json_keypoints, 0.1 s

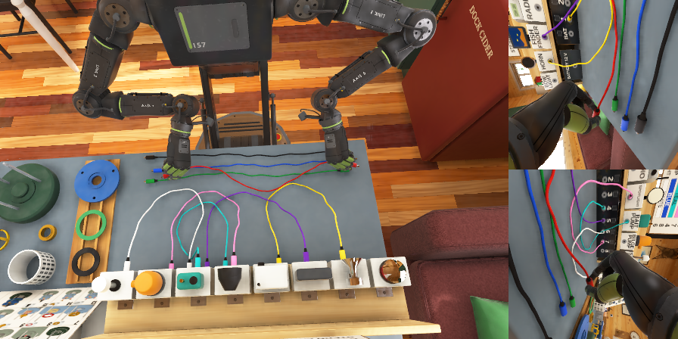R 334 -196 64, 31 -67 -67, 92 38 5, 3, tips 15 34 124, 16 59 125, 7 44 65, -10 42 58, -22 41 53. L 333 369 61, 23 70 -68, -92 38 8, 2, tips 14 -34 124, 16 -59 125, 7 -44 66, -10 -42 59, -21 -41 53. Base. Camera 706 96 988, -37 -2 -93, 5 100 -4
{"right": {"points": [296.0, -116.3, 144.8, 323.1, -200.8, 63.2, 344.0, -192.2, 64.5], "thumb": [14.9, 34.2, 124.2], "index": [15.7, 59.3, 124.7], "middle": [6.6, 44.4, 65.3], "ring": [-9.9, 41.7, 58.3], "little": [-21.7, 41.4, 52.5]}, "left": {"points": [305.8, 285.1, 141.8, 323.2, 373.2, 61.5, 343.7, 364.7, 59.8], "thumb": [13.6, -34.5, 123.9], "index": [15.7, -59.3, 125.3], "middle": [6.6, -44.2, 66.1], "ring": [-9.6, -41.7, 59.1], "little": [-21.3, -40.7, 53.4]}, "base": [0.0, 0.0, 0.000]}

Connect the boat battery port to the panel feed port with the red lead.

{"right": {"points": [311.9, -84.9, 163.5, 349.5, -165.0, 81.7, 366.9, -155.2, 82.6], "thumb": [15.2, 38.0, 123.1], "index": [16.7, 54.3, 123.8], "middle": [6.6, 44.5, 65.7], "ring": [-10.0, 41.6, 58.6], "little": [-21.4, 41.4, 52.6]}, "left": {"points": [322.6, 285.5, 152.6, 350.4, 371.3, 72.8, 367.6, 361.2, 70.5], "thumb": [14.2, -39.4, 122.5], "index": [16.7, -53.3, 123.3], "middle": [6.5, -44.0, 66.6], "ring": [-9.9, -41.0, 59.1], "little": [-20.9, -40.7, 53.2]}, "base": [0.1, 0.1, 0.001]}
